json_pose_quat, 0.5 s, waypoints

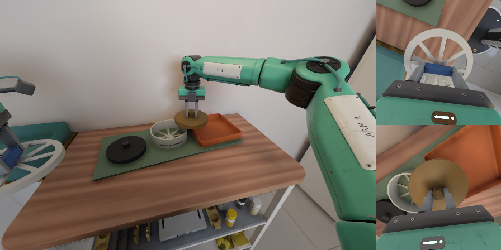R 701 -159 126, 0 0 -100, -22 -98 0, 28. L 454 328 189, 0 -1 -100, -96 -29 0, 66. Base. Camera 143 -19 418, 83 -18 -52, -21 -98 0
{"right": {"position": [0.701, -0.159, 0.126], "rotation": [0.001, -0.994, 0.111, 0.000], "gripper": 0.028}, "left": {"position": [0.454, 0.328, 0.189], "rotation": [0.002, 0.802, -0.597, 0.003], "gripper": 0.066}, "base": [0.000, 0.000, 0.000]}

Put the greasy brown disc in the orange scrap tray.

{"right": {"position": [0.704, -0.264, 0.105], "rotation": [0.000, -0.994, 0.111, 0.001], "gripper": 0.000}, "left": {"gripper": 0.057}}
